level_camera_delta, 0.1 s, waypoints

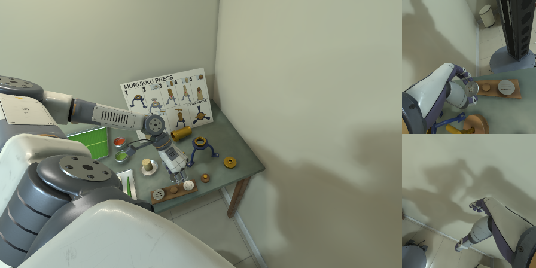R 306 169 -17, 0 100 0, 93 0 37, 96, tips 15 -12 123, 21 106 124, 4 106 125, -13 107 122, -28 104 102. L -99 595 326, -1 100 0, -74 0 68, 37, tips 15 -20 125, 24 -72 126, 6 -72 125, -9 -40 59, -21 -40 53. Base. Head 39 47. Camera 685, 0 74 68, 100 0 0

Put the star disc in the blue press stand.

R501500501t500500500 L513483523500502499486t501489498i500506499m500504498r500499499l500499499 B500500500
